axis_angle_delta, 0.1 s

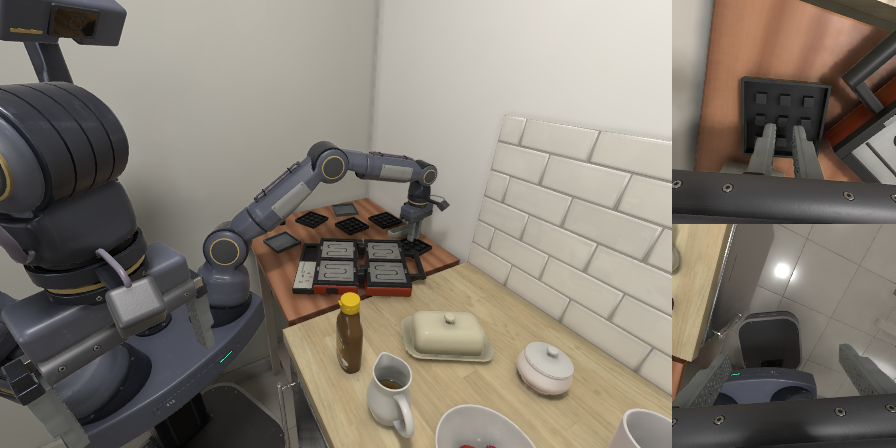R 423 -140 300, 0 0 -100, 0 -100 0, 110. L 393 680 48, 0 0 -100, -30 -96 0, 16. Base. Camera 677 -189 568, -50 72 -48, 82 57 0

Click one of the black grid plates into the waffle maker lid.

right position: 0.0 0.0 0.0; rotation: 0.71 -0.70 -0.02 0.1
left position: 0.2 0.1 -1.0
base: 0.0 0.0 0.0
